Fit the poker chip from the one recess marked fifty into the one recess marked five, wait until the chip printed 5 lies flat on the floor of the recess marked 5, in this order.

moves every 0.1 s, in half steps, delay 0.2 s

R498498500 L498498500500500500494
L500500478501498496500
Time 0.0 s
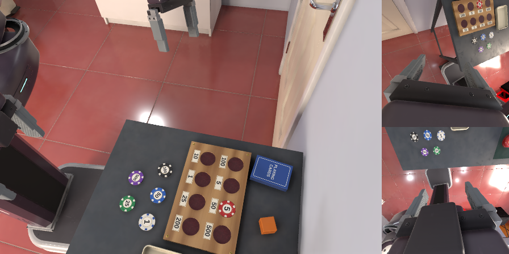C558 R427595294499600500488500401094e368504293 L485619384513590459434477429094e426520397

L505502444500492490489
L509504408499488485500
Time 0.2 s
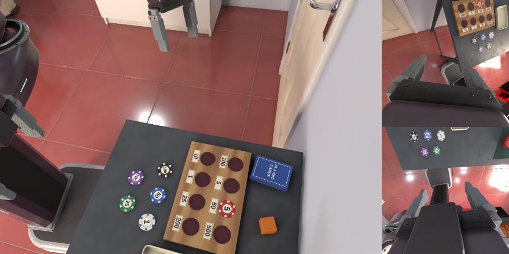C558 R427595294499600500488500401094e368504293 L485619382514590459434478428088e426520397

L514506383497484481492
L516510371496484477500
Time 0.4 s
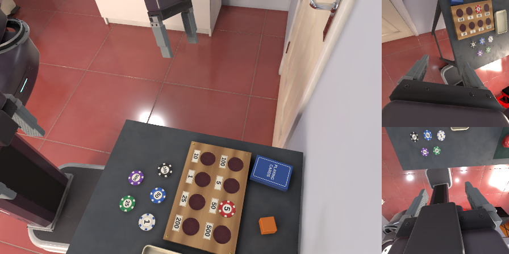C558 R427595294499600500488499401094e368504293 L486620374520589459436481426079e425519392

L517512367496482477491
L518514373496482477500
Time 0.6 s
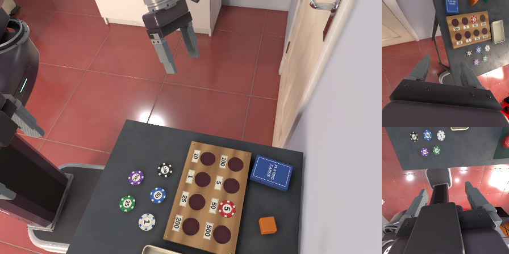C558 R427595294499600500488500401094e368504293 L488621364527588460438484423071e425518389

L520516375496484477500
L520518386496484479492
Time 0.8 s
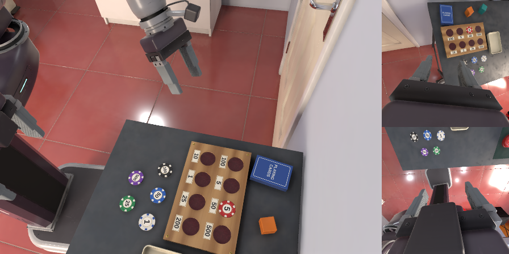C558 R427595294499600500488500401094e368504293 L491623347538584462443489418062e425520377

L519518398496486481500
L518518408495488483495
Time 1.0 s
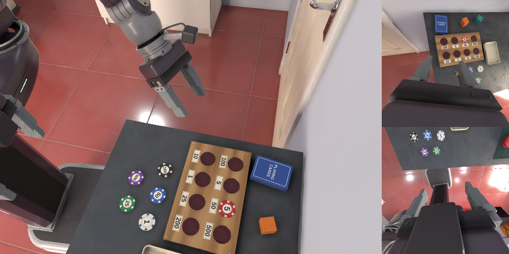C558 R427595294499600500488500401094e368504293 L493626334547581464447492415054e425524370

L514516425497490485500
L512514449498492489500
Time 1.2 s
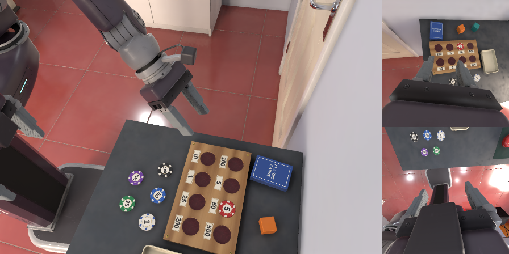C558 R427595294499600500488500401094e368504293 L495628325553577465451494413049e423530364

L509512461498494491500
L507512463498496491500
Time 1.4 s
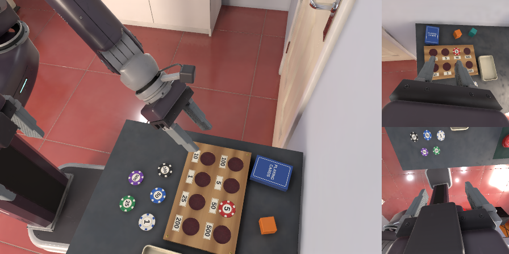C558 R427595294499600500488500401094e368504293 L497630319557575466453496412049e420537362

L506510467498496491500
L508510467498496491500
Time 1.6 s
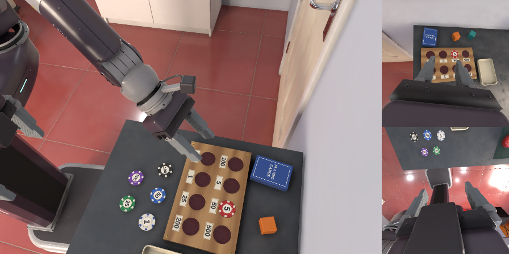C558 R427595294499600500488500401094e368504293 L498632315559573467454497411049e416547363

L515522454496494489500
Re500498500 L527540434495490485500e500610467
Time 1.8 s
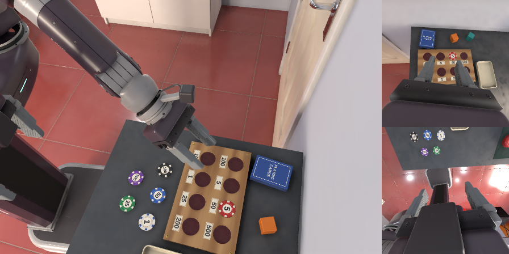C558 R427595294499600500488500401094e368504293 L499633311562572467456497410049e413555362

Re500496500 L533554423495486483500e513612452
R498500500e502496500 L540564430496486481500e525598444
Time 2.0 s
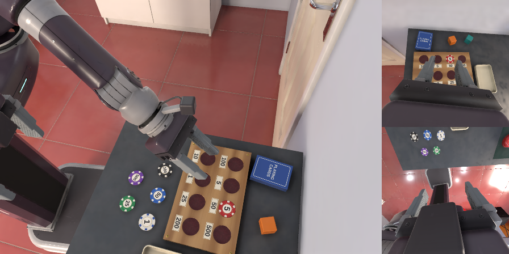C558 R427595294499600500488500401094e368503293 L501637305566569469459498409049e413565359

Re500500500 L539566446494488478500e528584448
Re500500500 L531556467493492482500e523568464
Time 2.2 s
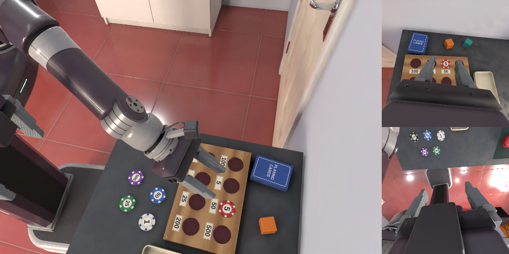C558 R427595294500600500488500401094e368503293 L506644297571564472464500407049e417575353

Re500498500 L520540481494494487500e515554476
L509518494
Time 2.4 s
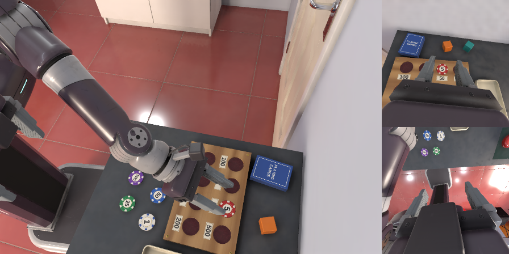C558 R427595294499600500488500401094e368503293 L509651293576559473467500406049e419582349

hold
L500498502
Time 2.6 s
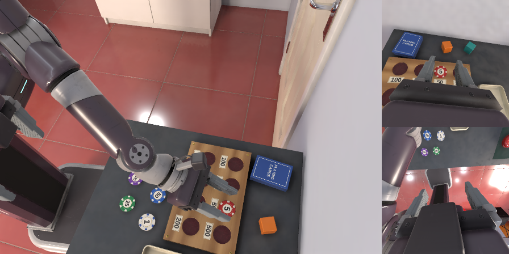C558 R427595294499600500488500401094e368503293 L511653292578557474468500405049e420586347

hold
L502502502
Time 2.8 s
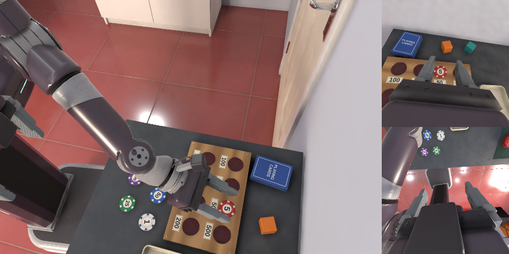C558 R427595294499600500488500401094e368503293 L511653292578557474468500405049e420586347

L501514506
L500526510
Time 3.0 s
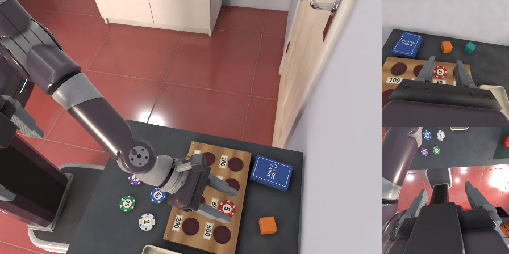C558 R427595294499600500488500401094e368503293 L511654292578557474468500405049e420586347

L500530510
L499526506500500500500e507512495
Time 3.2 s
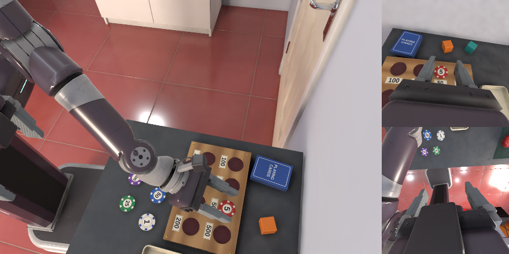C558 R427595294499600500488500401094e368503293 L511657293578557474468500405049e420588348

L497520504e507506495
L498514502e505504497
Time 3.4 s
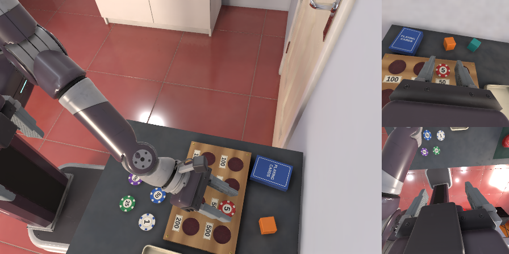C558 R427595294499600500488500401094e368503293 L511659294578557474468500405049e421590347

L500510502e503506496
L498510502
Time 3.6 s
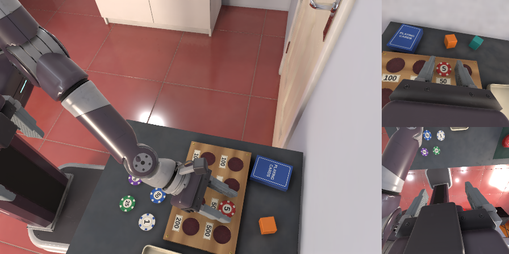C558 R427595294499600500488500401094e368503293 L511661294578557474468500405049e422590347

hold
hold
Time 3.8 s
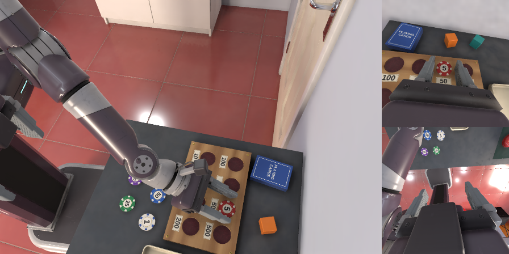C558 R427595294499600500488500401094e368503293 L511662294578557474468500405049e422591347

hold
L498504502
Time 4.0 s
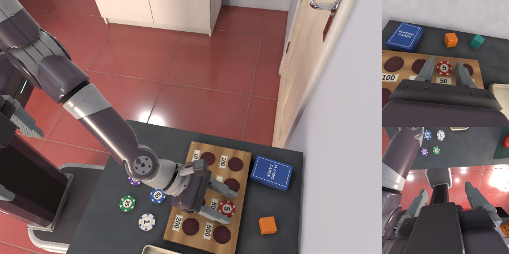C558 R427595294499600500488500401094e368503293 L511662294578556474468500405049e422591347

hold
L498506502
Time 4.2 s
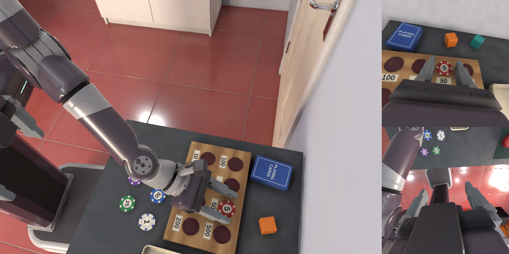C558 R427595294499600500488500401094e368503293 L511662294578556474468500405049e422591347

hold
hold
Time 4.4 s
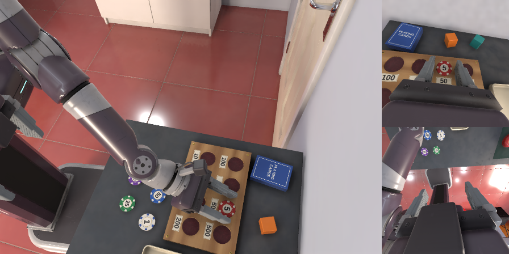C558 R427595294499600500488500401094e368503293 L511662294579556474468500405049e422592347

L498506502500500502497
hold
L500506502500500502497
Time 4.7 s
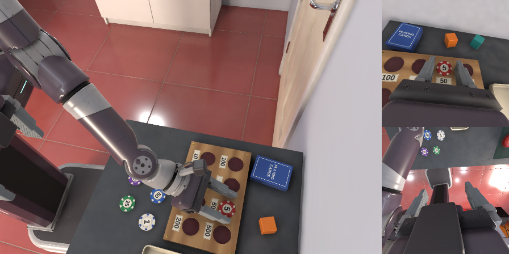C558 R427595294499600500488500401094e368503293 L511662294579556474468500405048e422592347

hold
L498506500500500502497
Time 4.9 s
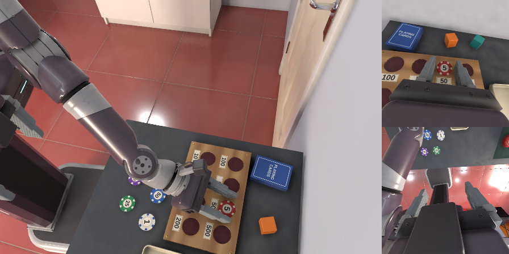C558 R427595294499600500488500401094e368503293 L511662294579556474468500405046e422592347

hold
L498506500500500502497
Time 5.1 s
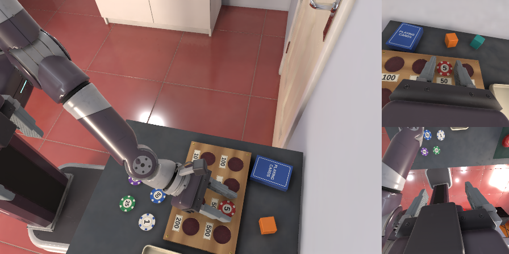C558 R427595294499600500488500401094e368503293 L511662294579556474468500405043e422592347

hold
L498506500500502502497
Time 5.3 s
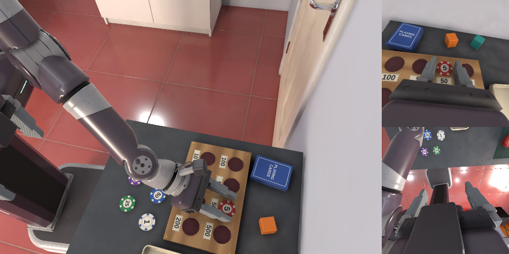C558 R427595294499600500488500401094e368503293 L511662294579556474469500405041e422592347

hold
L498506500500500502497
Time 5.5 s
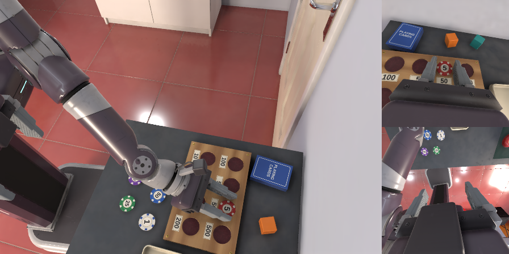C558 R427595294499600500488500401094e368503293 L511662294579556474468500405039e422592347

hold
L498506500500500502497
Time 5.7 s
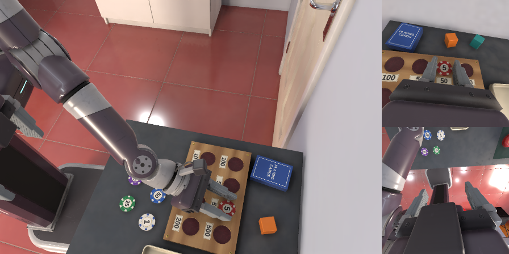C558 R427595294499600500488500401094e368503293 L511662294579556474468500405039e422592347

L498506502
L498502502
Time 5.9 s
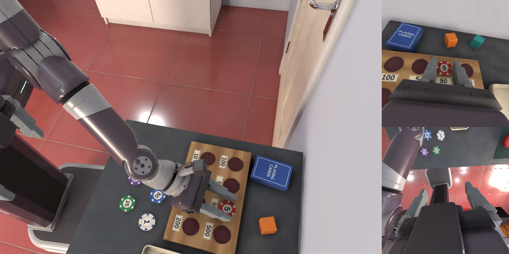C558 R427595294499600500488500401094e368503293 L511662294579556474468500405038e422592347

L498496502e505486497
Re500500500 L498488502e507476495
L500480502e505474497
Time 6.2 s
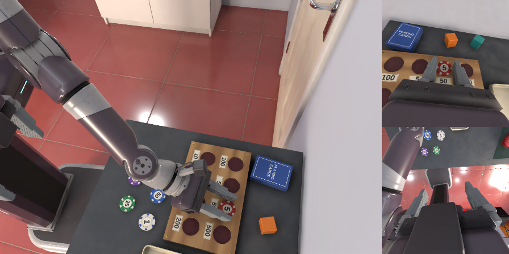C558 R427595294499600500488500401094e368503293 L511662294578556474468500405038e422591347

Re498506500 L503478517e505474507
L511472541e506468523
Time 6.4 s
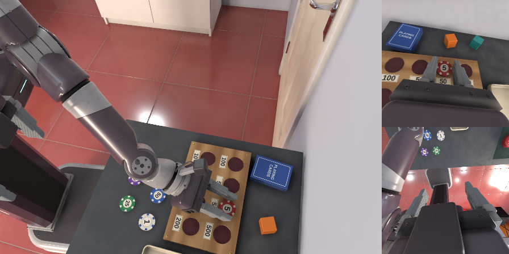C558 R427595294499600500488500401094e368503293 L511661294578557474468500405038e423588346

Re500504500 L517486562e508476532
L521502569e512490535
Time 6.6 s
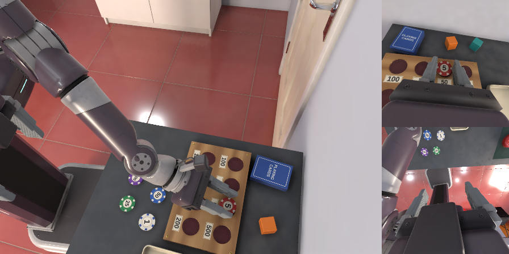C558 R427595294499600500488500401094e368503293 L512658298578557474468500405038e423585348

L514518556
L507508528
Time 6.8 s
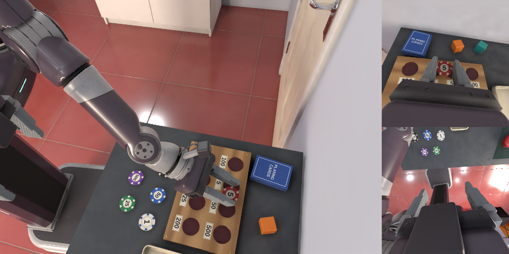C558 R427595294499600500488500401094e368503293 L514659305578557474468500405038e424584352

L500502508
hold
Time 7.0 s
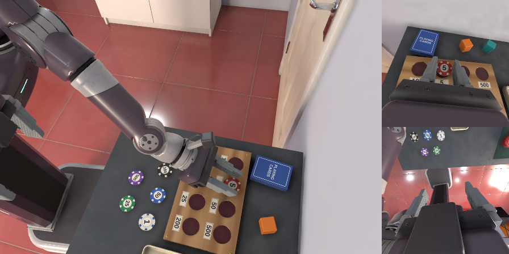C558 R427595294499600500488500401094e368503293 L515660308578557473468500405038e424584354

hold
hold
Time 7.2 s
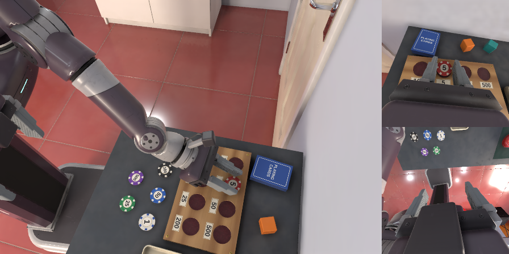C558 R427595294499600500488500401094e368503293 L515660308578557474468500405038e424585354

hold
L498496502
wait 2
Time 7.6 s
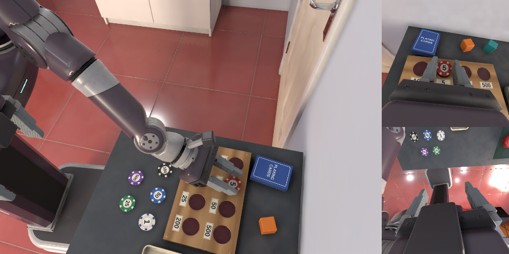C558 R427595294499600500488500401094e368503293 L515660308578557474468500405038e424584354

hold
L496504501
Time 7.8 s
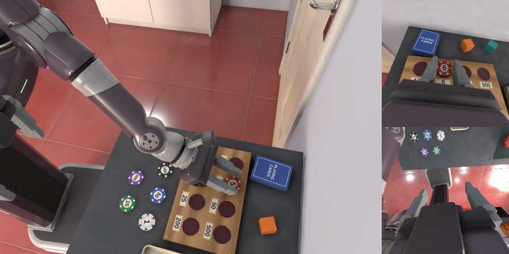C558 R427595294499600500488500401094e368503293 L515660308578557474468500405038e424584354

L494510501
L496508501e501504496
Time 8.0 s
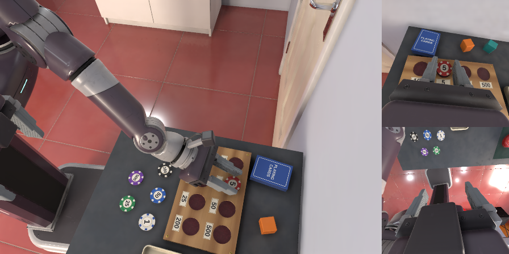C558 R427595294499600500488500401094e368503293 L515660308578557474468500405038e424585354

L498504502e505498495
Re500502500
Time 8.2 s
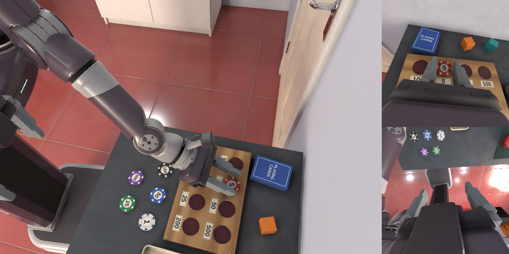C558 R427595294499600500488500401094e368503293 L515661308578557474468500405038e424585354

hold
hold
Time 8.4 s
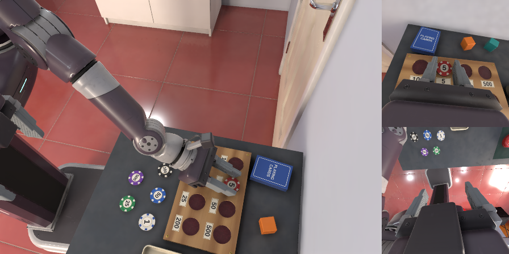C558 R427595294499600500488500401094e368503293 L515662308578557474468500405038e424585353

hold
hold
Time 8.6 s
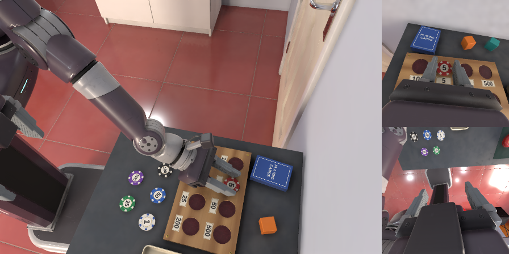C558 R427595294499600500488500401094e368503293 L515662308578557474468500405038e424585354

L500500500
L500502500e505498495
L498504502e505498495
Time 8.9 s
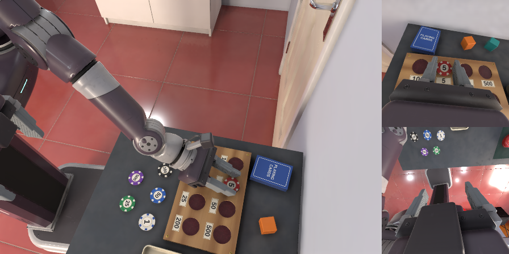C558 R427595294499600500488500401094e368503293 L515662308578557474468500405038e425585353

Le503498496
Re500504500
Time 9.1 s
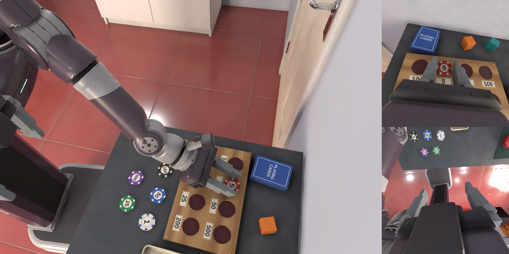C558 R427595294499600500488500401094e368503293 L515662308578557474468500405038e425585353

hold
hold
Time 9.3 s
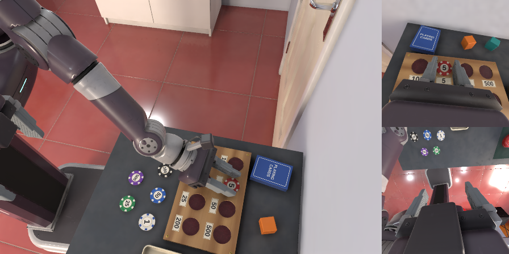C558 R427595294499600500488500401094e368503293 L515662308578557474468500405038e425585353

L500500502500500500511
hold
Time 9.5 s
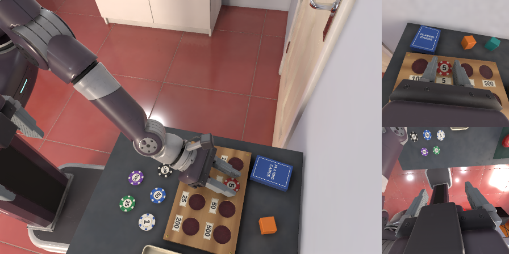C558 R427595294499600500488500401094e368503293 L515662308578557474468500405038e425585353

hold
hold
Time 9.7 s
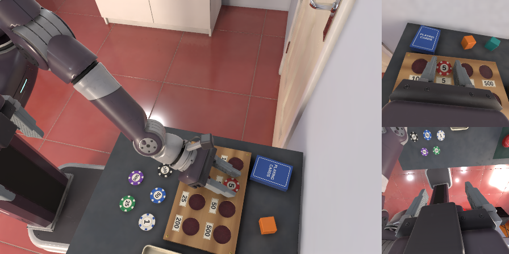C558 R427595294499600500488500401094e368503293 L514662308578557474468500405049e425585353

L500498502
L500492502
L498482502500500500513
L496462501
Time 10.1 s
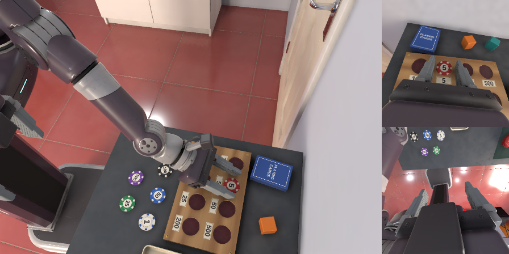C558 R427595294499600500488500401094e368503293 L514662308578557474468500405049e425584353

L489446504500500500520
L476436510
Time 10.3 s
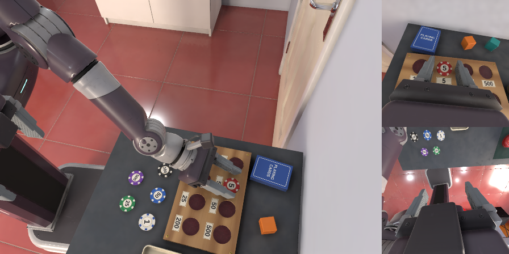C558 R427595294499600500488500401094e368503293 L515660308578557474468500405062e425581353

L461430513500500500511
L450430517
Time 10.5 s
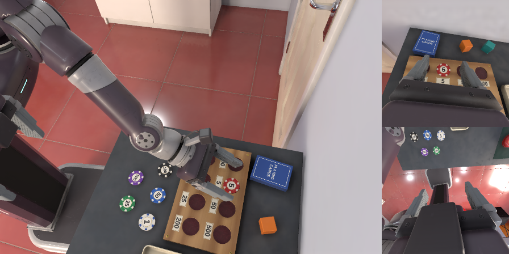C558 R427595294499600500488500401094e368503293 L514656308578557474468500405083e424578354

L443438520
Re502500500 L445452520e462440517
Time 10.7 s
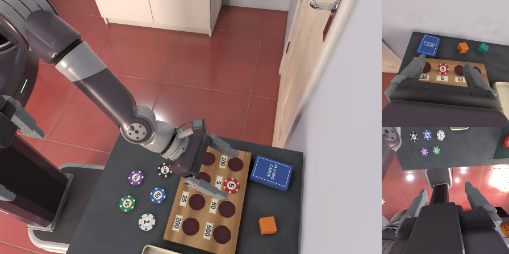C558 R427595294499600500488500401094e368503293 L510649309578557474468500405094e421571355

Re500500500 L452466517e471448513
L471482511
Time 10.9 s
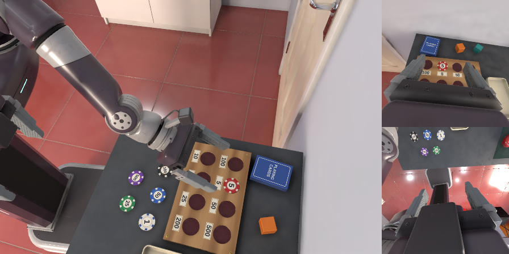C558 R427595294499600500488500401094e368503293 L503641312578556473468500405094e414561359

hold
hold
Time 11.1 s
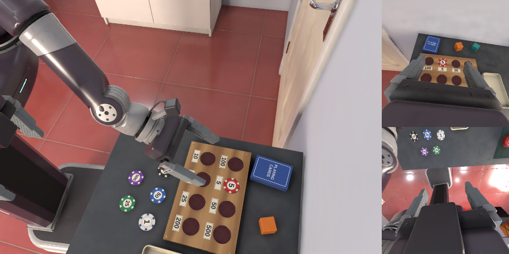C558 R427595294499600500488500401094e368503293 L498638313578556473468500405094e412558360

hold
hold
